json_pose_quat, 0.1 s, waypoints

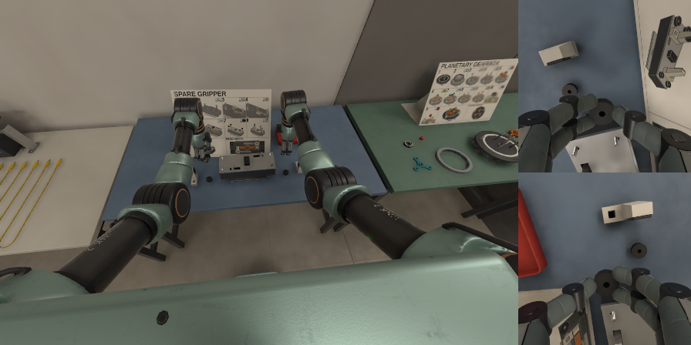R 639 -170 908, 0 0 -100, -99 11 0, 15, tips 0 -17 144, 12 16 146, -12 15 146. L 637 164 908, 0 -1 -100, 95 -33 1, 15, tips 0 16 144, 12 -15 146, -12 -17 146. Base. Camera 125 -7 1530, 54 -5 -84, -10 -100 0
{"right": {"position": [0.639, -0.170, 0.908], "rotation": [0.000, 0.666, -0.746, 0.001], "gripper": 0.015, "thumb": [0.000, -0.017, 0.144], "index": [0.012, 0.016, 0.146], "middle": [-0.012, 0.015, 0.146]}, "left": {"position": [0.637, 0.164, 0.908], "rotation": [0.004, 0.814, 0.580, -0.001], "gripper": 0.015, "thumb": [0.000, 0.016, 0.144], "index": [0.012, -0.015, 0.146], "middle": [-0.012, -0.017, 0.146]}, "base": [0.000, 0.000, 0.000]}

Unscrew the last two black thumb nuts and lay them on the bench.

{"right": {"position": [0.639, -0.177, 0.857], "rotation": [0.000, 0.668, -0.744, 0.001], "gripper": 0.001, "thumb": [0.000, -0.002, 0.138], "index": [0.012, 0.002, 0.141], "middle": [-0.012, 0.003, 0.142]}, "left": {"position": [0.636, 0.171, 0.857], "rotation": [0.002, 0.824, 0.567, -0.001], "gripper": 0.000, "thumb": [0.000, -0.006, 0.133], "index": [0.012, 0.003, 0.138], "middle": [-0.012, 0.002, 0.139]}, "base": [-0.001, 0.000, 0.000]}
